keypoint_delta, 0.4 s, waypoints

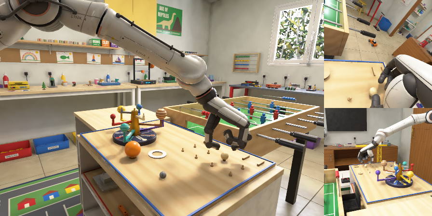R 221 274 613, 0 100 1, 100 0 -5, 20, tips 24 38 154, 24 96 157, 8 62 105, -14 57 94, -30 56 85. Base. Camera 1101, 1 21 98, 100 -2 0

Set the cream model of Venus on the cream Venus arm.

R500534500496501501505501500t500500500i500500500m500500500r500501500l501500500 B500500500
